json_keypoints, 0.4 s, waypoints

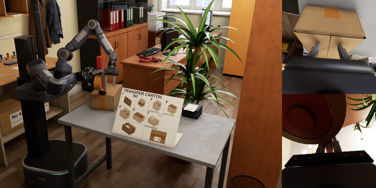R 504 -92 327, 94 6 34, -9 99 8, 22. L 472 153 140, 5 -53 -85, 100 10 0, 56. Base. Camera 1272 -1899 932, -23 90 -37, 97 26 2
{"right": {"points": [391.2, -99.1, 285.3, 505.7, -112.7, 324.8, 501.7, -71.2, 328.3]}, "left": {"points": [466.0, 216.3, 241.0, 510.3, 156.2, 139.6, 434.4, 148.8, 139.4]}, "base": [0.0, 0.0, 0.000]}

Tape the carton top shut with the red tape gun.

{"right": {"points": [391.7, -92.9, 283.7, 505.1, -93.8, 324.1, 503.2, -73.9, 324.9]}, "left": {"points": [466.6, 216.1, 249.7, 512.7, 157.2, 147.7, 432.8, 149.4, 147.6]}}
